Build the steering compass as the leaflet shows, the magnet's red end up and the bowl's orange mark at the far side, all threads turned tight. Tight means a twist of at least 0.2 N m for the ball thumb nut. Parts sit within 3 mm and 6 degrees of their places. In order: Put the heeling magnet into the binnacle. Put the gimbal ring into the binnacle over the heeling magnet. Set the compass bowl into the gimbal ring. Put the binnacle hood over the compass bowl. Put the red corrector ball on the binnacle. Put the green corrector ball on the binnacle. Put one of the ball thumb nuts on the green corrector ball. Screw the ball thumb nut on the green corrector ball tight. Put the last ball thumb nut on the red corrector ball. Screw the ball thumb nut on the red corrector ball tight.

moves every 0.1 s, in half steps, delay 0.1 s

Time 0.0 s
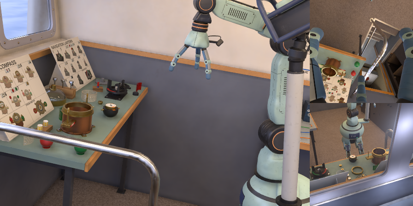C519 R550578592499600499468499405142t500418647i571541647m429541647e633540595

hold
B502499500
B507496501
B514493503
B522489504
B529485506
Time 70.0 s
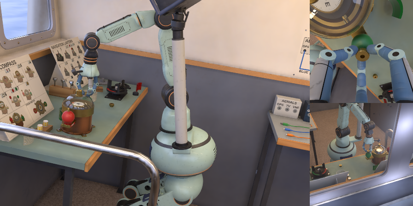C519 R442641668500600501477499597021t500484646i517510646m484510646e519543680

R498502500502620500500
R498502502500618502500
R498504502500616500500t500508497i490495496m509494495
R498502502502598500500t500503499i497498499m503498499
R500502502502572500500t500499500i501501500m499501500
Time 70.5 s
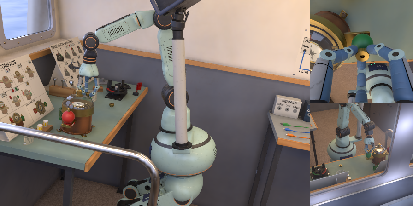C519 R441641668501600500577499564021t500484646i517510646m484510646e518543680

R500502502500540500500t500497500i503502500m497501500
R500502500500514500500m498501500
R500502500i501501500
Rt500498500i498499500
R500500500500496500500t500494500i502501500m497501500
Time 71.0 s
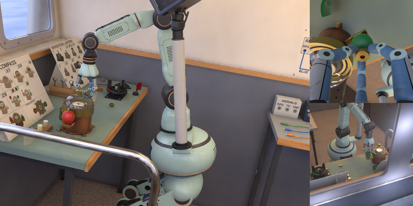C519 R441641669501600500594499534027t500481647i520512646m481511646e518543680

R502500500500472500500
R502500502500444500500m497501500
R502498502500414500500t500498500
R500498500500392500500
R500500500498382498500
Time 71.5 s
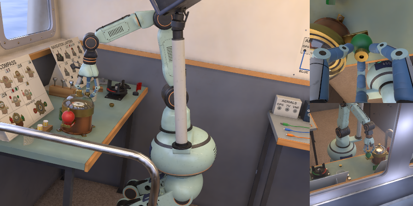C519 R441641669501600501566499575035t500475647i522513646m478512646e518543680

R500500500498382498500
R500500500500382500500
R500498500500380500500
R500498500500380500500
R500500500498382498500
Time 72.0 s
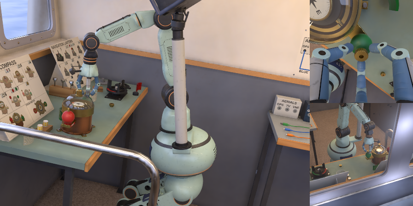C519 R441641669500600501472499596035t500474647i522513646m478513646e519543680

R500500500498380498500
R500500500500380500500
R500500500500378500500
R500500500500382498500
R500498500500380498500
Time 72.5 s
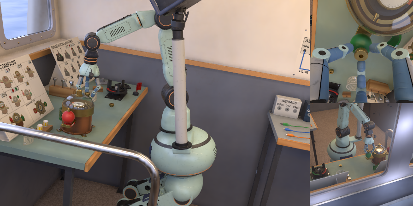C519 R441641669499600501402499517035t500474647i522513646m478513646e520543680

R500498500500378500500
R500500500498380500500
R500500500500380498500
R500500500500380498500
R500500500500380500500
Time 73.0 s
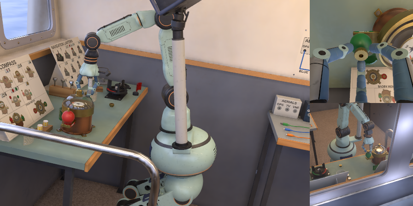C519 R441641669499600500442499419035t500474647i522513646m478513646e520543680

R500500502500378500500
R500498500500380500500
R500498500500380498500
R500500500500380498500t500505500i497498500m504498500
R500500500498378500500
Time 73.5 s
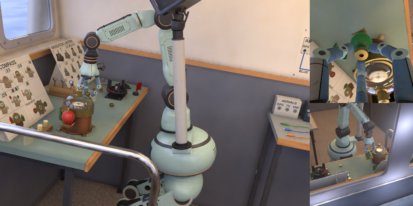C519 R441641669500600499548499412035t500474647i522513646m478513646e519543680

R500500500498384500500t500505500
R500500500500404500500t500505500i497498500m504498500
R500500500500428500500t500505500i497498500m504498500
R500500500500460500500t500505500
Rt500500499i497498500m499500500
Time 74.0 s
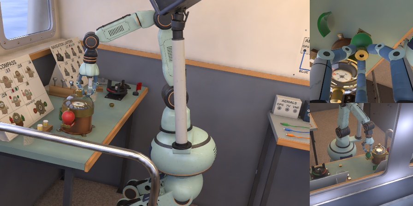C519 R441641669501600499599499488024t500481647i518511646m482510647e519543680

Rt500505497i496497498m505497497
Rt500509496i491495496m511494495
R500500500500504500500m511495495
R500498500500526500500
R502498500500556500500i492495496
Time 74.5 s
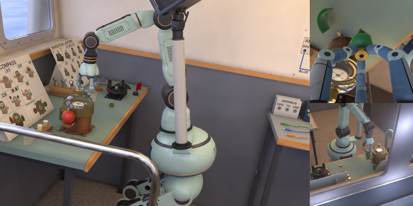C519 R441641669501600499600499493022t500482647i516510646m483509646e519543680

R502500500500586500500
R502500500500610500500m509494496
R502500500502618500500t500509496i490496495m510493495
R500500500502620500500t500511495i488495494m511492494
R500500498500622500500i487494493m513491493
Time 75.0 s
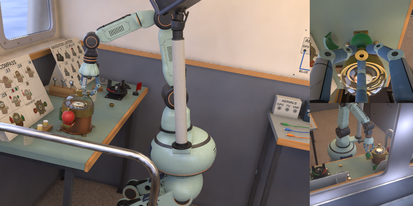C519 R441641669500600499563499423022t500482647i517509646m484510646e519543680

R500498498500618502500i487494494
R500498500500620502500
R500500498500618500500t500512495
R500500498500620500500
R500498498500618500500
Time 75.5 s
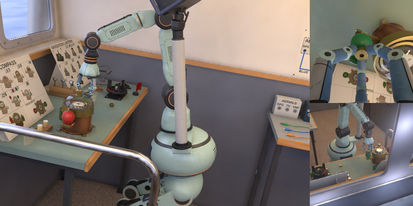C519 R441641669499600499457499410021t500482647i517509646m484509646e520543680

R500498500500620500500
R498500500500620500500
R498500500502620502500
R498500500502622502500
R498500500500618502500
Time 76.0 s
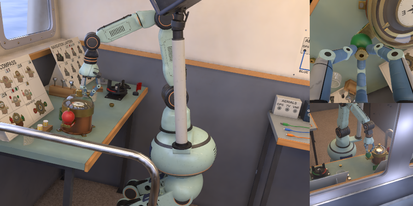C519 R441641669499600501400499500021t500482647i517509646m484509646e520543680

R498500500500620500500
R498498500500620500500
R498500500500620502500
R500500500502622502500
R500498500502620502500
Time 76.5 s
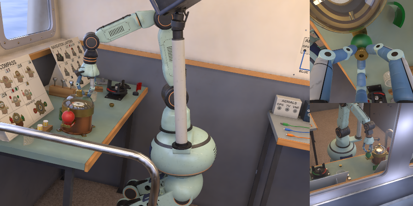C519 R441641669500600501456499590021t500482647i516509646m484509646e519543680

R498500500500620500500
R500500502500620500500
R500500502502620500500
R500500502502616502500t500509496i490496495m509493495
R500500502500600502500t500503499i497499499m503498499
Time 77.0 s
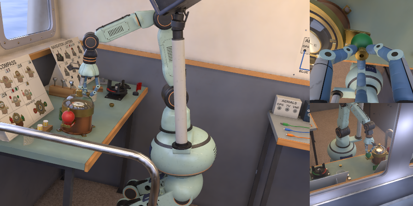C519 R441641669502600500561499579021t500482647i516509646m484509646e518543680

R500500500500572500500t500499500i501500500m499501500
R500500500500540500500t500497500i503501500m498502500
Ri502502500m498501500
Rt500498500
Rt500498500i499500500
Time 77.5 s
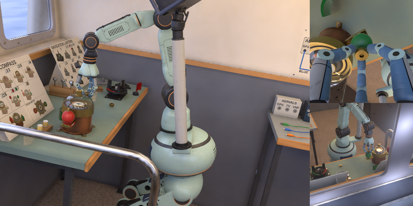C519 R441641669501600499594499534026t500480647i519510646m482511647e519543680

R500500500500494500500t500495500i503501500m497502500
R500500500500472500500
R500500500500444500500
R500500500500414498500i502501500m498501500
R500500500500392498500
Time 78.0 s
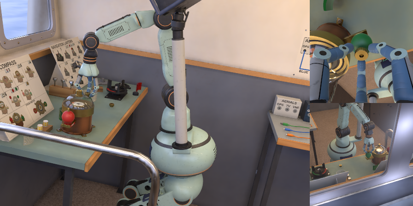C519 R441641669501600500585499553034t500474647i521512646m479513647e519543680

R500500500500382500500
R502500500500380500500
R502498500500380500500
R500500500498378500500
R500500500498382498500
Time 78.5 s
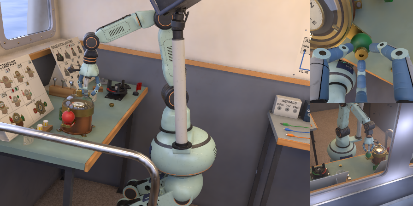C519 R441641669500600501483499599036t500474647i522513646m478513647e519543680

R500500500500380498500
R500500500500382500500
R500500500500380500500
R500500500500380498500
R500500500500382498500
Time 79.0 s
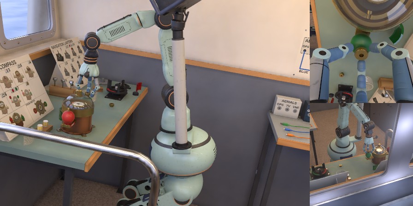C519 R441641669499600501408499538036t500474647i522513646m478513647e520543680

R500500500498380498500
R500500500498378500500
R498500500500378500500
R500500500500382500500
R500500500500382498500
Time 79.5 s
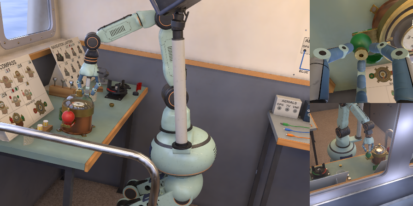C519 R441641669499600500426499433036t500474647i522513646m478513647e520543680

R500500500500382498500
R500500500500380500500
R500500500498378500500
R500500500500382500500
R500500500500380500500t500506500i496498501m504497500
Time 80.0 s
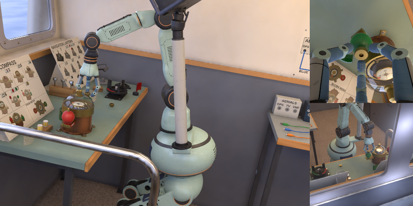C519 R441641669500600499527499404036t500474647i522513646m478513647e519543680

R500500500500380500500
R500500500500382498500t500506500i496498500m504497500
R500500500500404498500t500506500i495497500m505498500
R500500500500428500500t500501500i495497500m505498500
R500500500500460500500i495497500m505498500
